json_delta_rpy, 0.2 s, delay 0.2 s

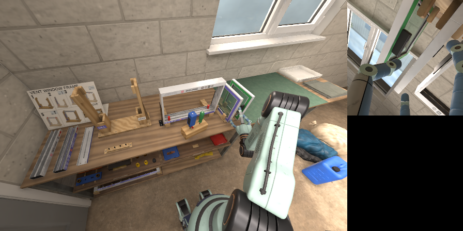R 404 -427 898, 88 -46 10, 47 89 2, 102, tips 0 -16 147, 71 41 146, -69 40 147. Base. Camera 48 186 1509, 63 -21 -75, -31 -95 0

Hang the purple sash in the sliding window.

{"arm": {"position": {"x": 15.0, "y": 0.6, "z": 3.3}, "grip": 0.75}}
